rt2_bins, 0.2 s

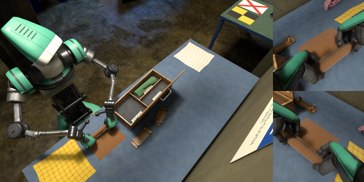R 535 -78 845, -37 23 -90, 92 17 -34, 22, tips 17 24 125, 22 64 127, 4 59 126, -12 51 122, -27 53 109. L 536 58 845, -38 -22 -90, -92 18 34, 24, tips 16 -23 125, 20 -63 127, 4 -60 126, -13 -55 122, -27 -54 109. Base. Camera 1047 -174 2069, -39 41 -82, 70 71 2

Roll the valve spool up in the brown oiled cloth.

0 130 128 129 127 143 127 234 128 128 128 128 128 128 128 128 128 128 128 128 128 128 128 130 128 129 128 144 128 231 128 128 128 128 128 128 128 128 128 128 128 128 128 128 128 128 128 128
